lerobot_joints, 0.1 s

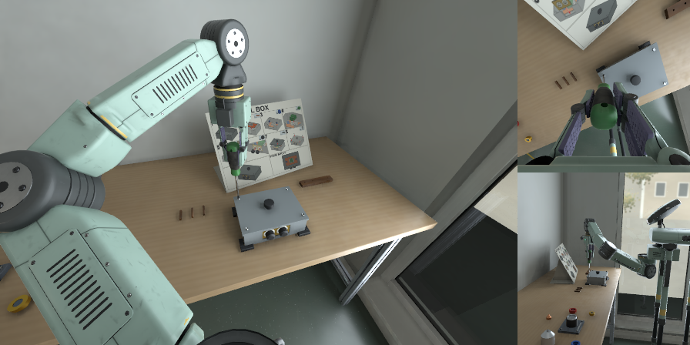R joints -44 113 62 95 62 113 -35, 658 -73 231, 0 0 -100, -47 -88 0, 30. Torso joints 598. Base. Head -16 37. Camera 239 -23 491, 77 -21 -61, -27 -96 0
{"j1.pos": -43.6, "j2.pos": 113.0, "j3.pos": 62.5, "j4.pos": 95.2, "j5.pos": 62.5, "j6.pos": 113.1, "j7.pos": -35.1, "grip.pos": 25, "t1.pos": 597.7, "forward.pos": 0.0, "left.pos": 0.0, "turn_left.pos": 0.0, "pan.pos": -15.6, "tilt.pos": 37.4}

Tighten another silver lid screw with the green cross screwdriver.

{"j1.pos": -43.5, "j2.pos": 112.6, "j3.pos": 62.6, "j4.pos": 95.6, "j5.pos": 62.9, "j6.pos": 112.8, "j7.pos": -5.3, "grip.pos": 0, "t1.pos": 598.1, "forward.pos": 0.0, "left.pos": -0.1, "turn_left.pos": 0.0, "pan.pos": -15.5, "tilt.pos": 37.4}
